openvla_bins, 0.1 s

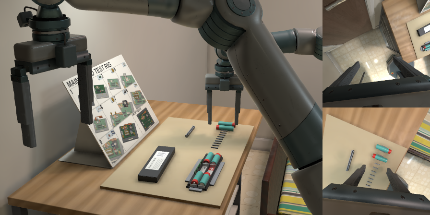R 219 47 1556, 1 95 31, 99 2 -11, 81. L -189 38 819, 2 95 31, 59 -26 76, 128. Base. Camera 599, -1 -95 -32

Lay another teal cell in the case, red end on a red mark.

130 126 134 128 137 131 161 128 128 128 128 128 128 255 128 128 128
